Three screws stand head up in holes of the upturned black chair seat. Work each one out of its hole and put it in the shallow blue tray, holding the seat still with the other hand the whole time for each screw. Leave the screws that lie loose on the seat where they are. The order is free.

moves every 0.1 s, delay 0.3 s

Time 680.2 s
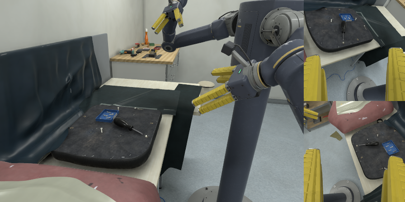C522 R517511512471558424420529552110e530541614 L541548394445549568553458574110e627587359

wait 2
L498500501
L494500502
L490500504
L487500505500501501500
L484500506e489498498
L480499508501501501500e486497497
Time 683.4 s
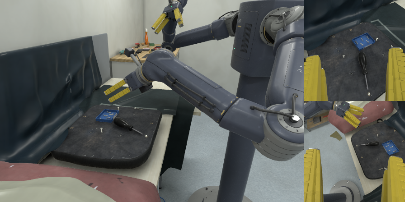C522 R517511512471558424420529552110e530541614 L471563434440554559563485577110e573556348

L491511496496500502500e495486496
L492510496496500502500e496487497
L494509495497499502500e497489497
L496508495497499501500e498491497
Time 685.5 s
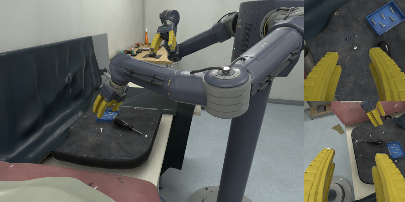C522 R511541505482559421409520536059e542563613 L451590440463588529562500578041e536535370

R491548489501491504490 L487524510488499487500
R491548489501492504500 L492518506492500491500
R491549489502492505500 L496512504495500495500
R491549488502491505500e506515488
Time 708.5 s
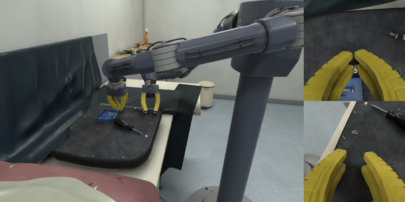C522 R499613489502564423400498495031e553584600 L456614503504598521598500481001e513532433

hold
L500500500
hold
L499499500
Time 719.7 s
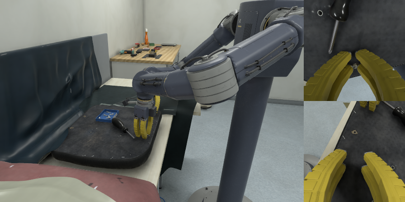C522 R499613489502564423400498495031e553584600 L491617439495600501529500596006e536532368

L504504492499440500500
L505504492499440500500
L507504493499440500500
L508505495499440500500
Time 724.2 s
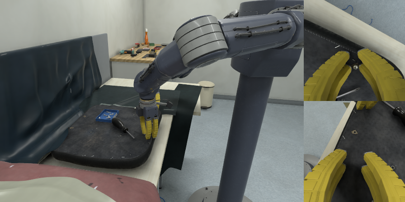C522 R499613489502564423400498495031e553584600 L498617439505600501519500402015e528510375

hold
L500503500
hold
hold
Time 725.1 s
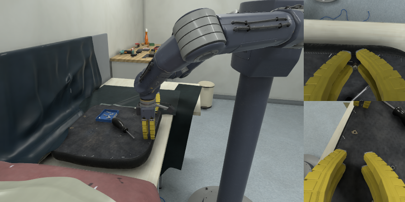C522 R499613489502564423400498495031e553584600 L498617438504600500495500400008e527508375

L494503506500439500500
L493504504500439500500
L492504502501439500500
L492503501501438500500
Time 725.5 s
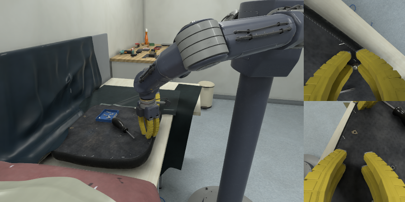C522 R499613489502564423400498495031e553584600 L497617441503600503572500431008e530516373

L492503499501438500500
L493504497501439500500
L494504494500439500500
L495504493500438500500
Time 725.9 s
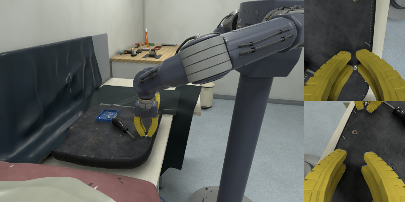C522 R499613489502564423400498495031e553584600 L495617443500600505600500501008e532522371

L497503492500438500500
L499503492501438500500
L501504492500438500500
L503504492500439500500
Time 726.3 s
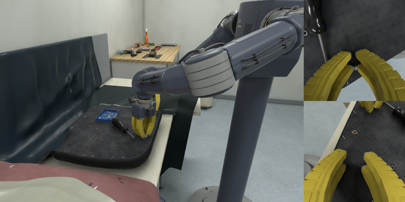C522 R499613489502564423400498495031e553584600 L491617441495600502553501585007e536531369

L504503493500439500500
L505503494500438500500
L507504495500438500500
L508504496500439500500
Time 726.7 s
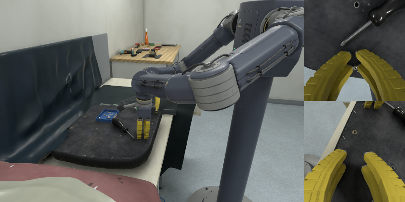C522 R499613489502564423400498495031e553584600 L491617437495600498467500594007e539539367

L508504498499439500500
L508503500499439499500
L508504501500439500500
L508504503500439500500
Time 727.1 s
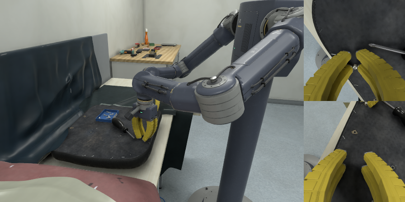C522 R499613489502564423400498495031e553584600 L493617435497600496410499544007e543545367

L507504504500442499500
L506504505500448499505
L504504504500464499500
L502504502500480499500
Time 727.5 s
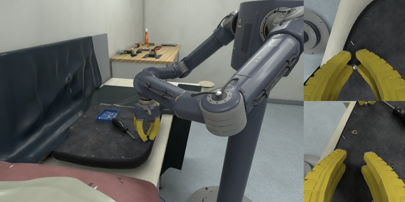C522 R499613489502564423400498495031e553584600 L496617435502600496414500448008e547556369

hold
hold
hold
hold
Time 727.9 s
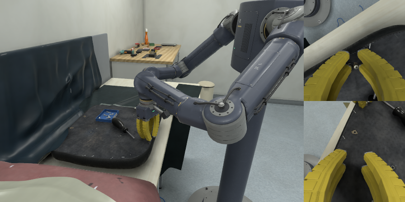C522 R499613489502564423400498495031e553584600 L498617437504600498444500417014e549560370

hold
L498501497499520500500
L496498495499542500500
L494498495499554499500e486469492
L492498496500558499500e485464493
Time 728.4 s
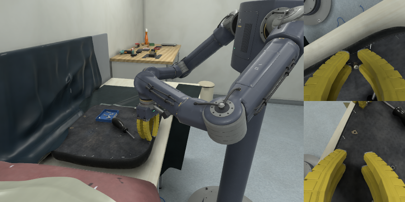C522 R499613489502564423400498495031e553584600 L498617437504600498442500418014e549561371

L491499497500559500500e487469494
L492499499500559500500
L493499502500559499500
L493500503501559499500
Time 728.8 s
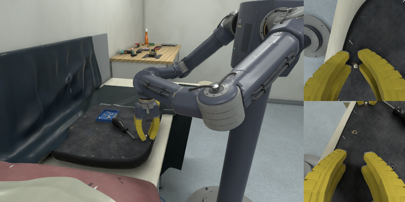C522 R499613489502564423400498495031e553584600 L495616435501600494401500486015e544549368

L493500505501560500500
L495500506500560500500
L497500507500559500500
L498500507500559500500
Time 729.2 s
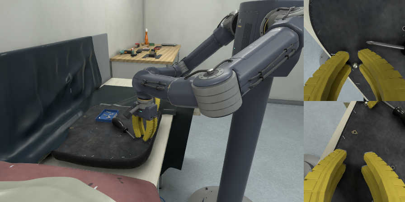C522 R499613489502564423400498495031e553584600 L492616436496600497435500576015e539538367

L499500507501559500500
L501499508501559500500
L502500506500556500500
L503500505500552500500
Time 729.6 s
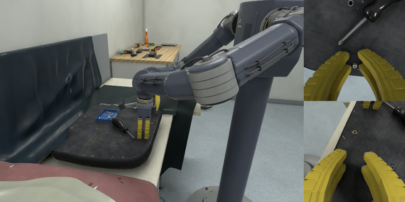C522 R499613489502564423400498495031e553584600 L491616439495600501518500598015e536531368

L505500504500552499500
L506500504500556499500
L506500503500559500500
L507500501500560500500
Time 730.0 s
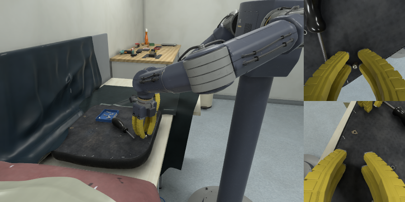C522 R499613489502564423400498495031e553584600 L492616441496600504578500563015e534526369

L507501499500560499500
L507502497500559499500
L506503496500559500500
L506504495500560500500
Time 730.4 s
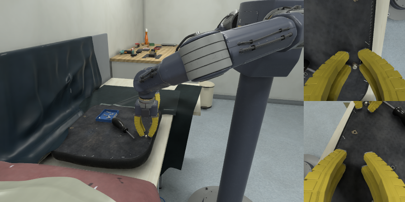C522 R499613489502564423400498495031e553584600 L496617442501600505595500469015e531517372

L505504494500558499500
L503504493500554499493
L501504495499542499500
L501504497499525499500
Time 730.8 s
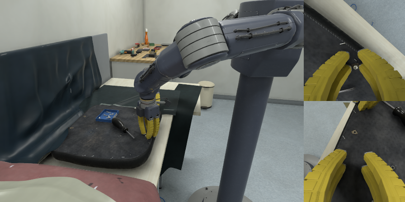C522 R499613489502564423400498495031e553584600 L498617440504600503547501412014e529512374

L500503499500511499500
L500503499
hold
hold
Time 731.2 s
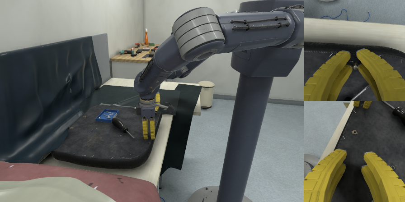C522 R499613489502564423400498495031e553584600 L498617438505600500497500400009e527508376

hold
hold
L500503503500478500500
L499503506500456500500
L497503507500444500500
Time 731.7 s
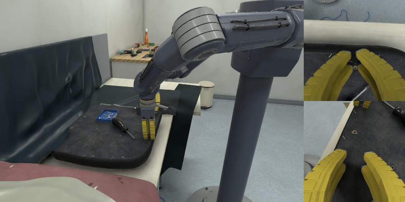C522 R499613489502564423400498495031e553584600 L498617438505600500495500400008e527507376

L495503507500440500500
L493503505500439500500
L492503504500439500500
L491503501500438500500
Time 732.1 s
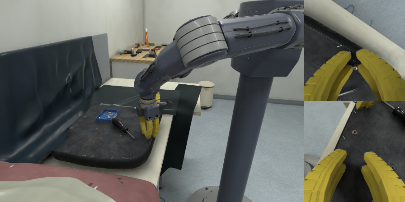C522 R499613489502564423400498495031e553584600 L498617441503600503564500423008e529513373

L491503500501438500500
L492504498501439500500
L493504496500439500500
L494503494500438500500
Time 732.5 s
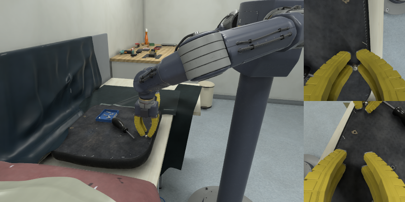C522 R499613489502564423400498495031e553584600 L495617443500600505600500490008e531519372

L496503493500438500500
L497503492500438500500
L499504492500438500500
L500503492500438500500
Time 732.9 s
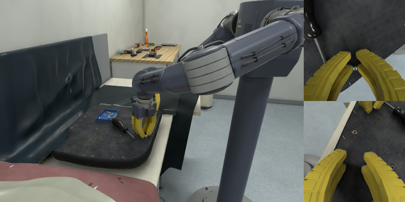C522 R499613489502564423400498495031e553584600 L492617441496600503570500571008e534527370

L502503492500439500500
L503503493500439501500
L504503494500438501500
L505503494500438500500e508517500
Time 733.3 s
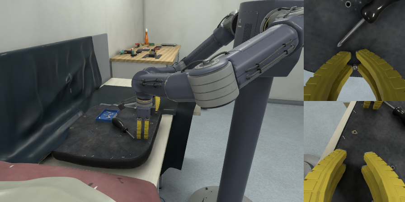C522 R499613489502564423400498495031e553584600 L491617438495600499478500597009e538536368

L505503495500438500500
L506503496499439500500
L507503497499439500500
L507503498499438500500
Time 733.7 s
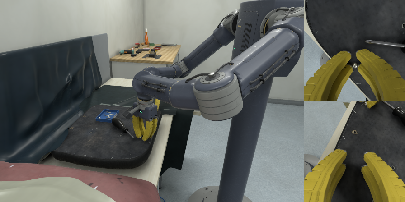C522 R499613489502564423400498495031e553584600 L493617436498600496410500543008e542544367

L508503499499438499500
L508503501499442499500
L507504502499448499505
L506503501500464499500
